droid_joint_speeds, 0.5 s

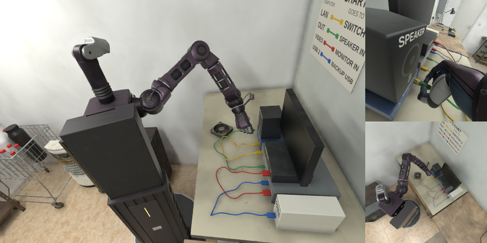R joints 133 51 110 105 -35 24 -13, -13 -589 963, -16 -39 -91, -93 37 0, 3, tips 16 26 90, 16 45 92, 5 38 54, -8 35 48, -19 34 44. Torso joints 709. Base. Camera -642 -239 1632, 79 -4 -62, -19 -97 -18

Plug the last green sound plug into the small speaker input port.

[0.04, 0.06, -0.01, -0.09, 0.00, 0.07, -0.06, 1.00, 0.000, 0.000, 0.000, 0.000, 0.000, 0.000, 0.000, 0.000, 0.000, 0.000, 0.000, 0.000, 0.000, 0.000, 0.000, 0.000, 0.000, 0.000, 0.000]
